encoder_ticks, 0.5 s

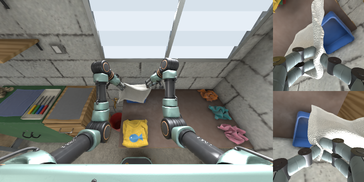R joints 34 -11 93 10 -111 -100, 601 -98 358, 23 33 -91, -37 90 23, 0, tips 0 -5 141, 12 9 145, -12 9 145. L joints 31 -10 98 10 -112 -130, 590 110 357, 27 -33 -91, 76 65 -1, 3, tips 0 9 143, 12 -11 145, -12 -11 145. Torso joints 940. Base. Head 0 50. Camera 132 0 857, 64 0 -77, 0 -100 0
2440,1926,3102,2160,780,907,0,0,-5,141,12,9,145,-12,9,145,2403,1937,3165,2165,778,566,3,0,9,143,12,-11,145,-12,-11,145,940,0,0,2048,2049,2618

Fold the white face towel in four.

2441,1926,3102,2160,779,907,0,0,14,129,12,-10,134,-12,-11,134,2404,1937,3164,2165,778,566,0,0,-15,128,12,11,134,-12,9,136,940,0,0,2048,2049,2617
